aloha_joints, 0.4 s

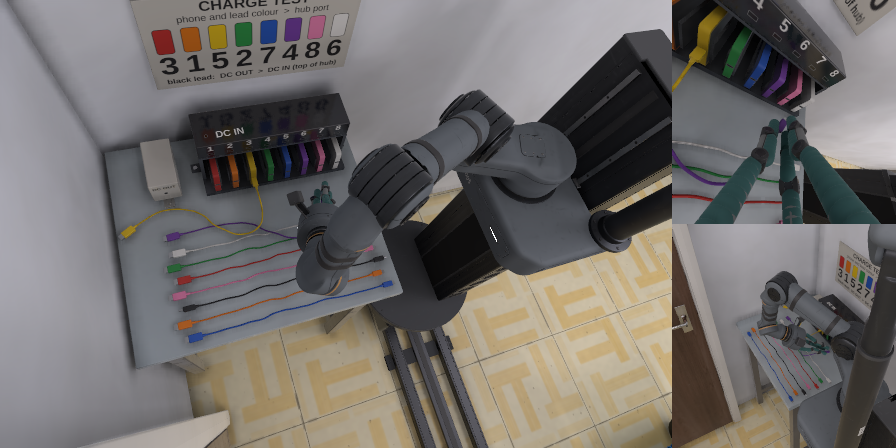R joints 21 -47 62 106 -57 75 -119, 425 -124 87, -33 -75 -57, -22 -53 82, 15. Torso joints 788. Base. Camera 678 267 960, -27 -32 -91, -94 30 17
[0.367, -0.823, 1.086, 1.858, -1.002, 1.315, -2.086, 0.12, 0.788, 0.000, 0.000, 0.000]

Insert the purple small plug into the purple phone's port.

[0.484, -1.041, 1.085, 1.997, -1.188, 1.171, -1.950, 0.00, 0.789, 0.000, 0.000, -0.001]
